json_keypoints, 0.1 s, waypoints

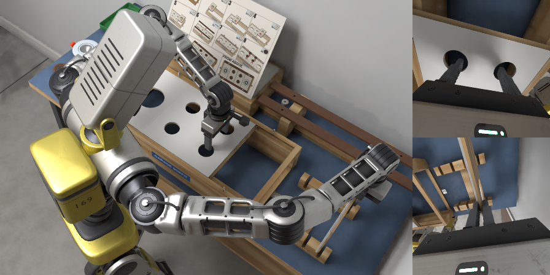R 548 -421 1072, -2 5 -100, 32 -95 -5, 9. L 405 10 958, 0 -1 -100, -95 -32 0, 78. Base. Camera -160 -691 2208, 35 47 -81, 83 -56 3
{"right": {"points": [549.7, -427.0, 1191.8, 543.1, -407.8, 1072.6, 552.2, -435.0, 1071.2]}, "left": {"points": [404.8, 10.9, 1078.5, 358.3, -5.4, 958.5, 451.5, 25.7, 958.4]}, "base": [0.0, 0.0, 0.000]}

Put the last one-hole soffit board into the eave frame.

{"right": {"points": [542.5, -414.2, 1218.7, 531.0, -378.8, 1104.2, 537.1, -397.3, 1099.6]}, "left": {"points": [407.0, -2.9, 1138.5, 365.3, -17.9, 1018.4, 449.9, 10.3, 1018.6]}}
